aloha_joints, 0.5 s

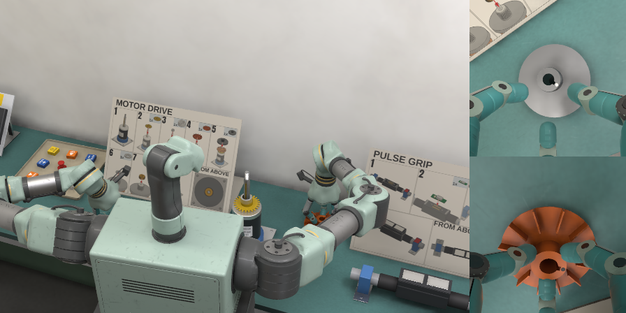R joints 77 33 -90 65 -126 94 -113, 606 -266 830, 0 0 -100, 46 -89 0, 28, tips 0 -21 146, 19 11 146, -20 11 146. L joints 54 72 -67 134 -154 84 -57, 445 308 911, 50 -9 -86, -14 -99 2, 44, tips 0 30 146, 26 -15 146, -26 -15 146. Torso joints 375. Base. Camera -916 -350 2258, 76 17 -62, 22 -98 -1
[0.948, 1.254, -1.165, 2.345, -2.688, 1.464, -1.003, 0.31, 0.000, 0.030, 0.146, 0.026, -0.015, 0.146, -0.026, -0.015, 0.146, 1.340, 0.571, -1.567, 1.128, -2.191, 1.641, -1.972, 0.20, 0.000, -0.021, 0.146, 0.019, 0.011, 0.146, -0.020, 0.011, 0.146, 0.375, 0.000, 0.000, 0.000]

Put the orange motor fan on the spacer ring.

[0.947, 1.254, -1.165, 2.346, -2.688, 1.464, -1.002, 0.31, 0.000, 0.030, 0.146, 0.025, -0.014, 0.146, -0.025, -0.015, 0.146, 1.516, 0.608, -1.549, 1.352, -2.218, 1.878, -1.533, 0.09, 0.000, -0.006, 0.139, 0.000, 0.001, 0.136, -0.001, 0.000, 0.136, 0.375, 0.000, 0.000, 0.000]
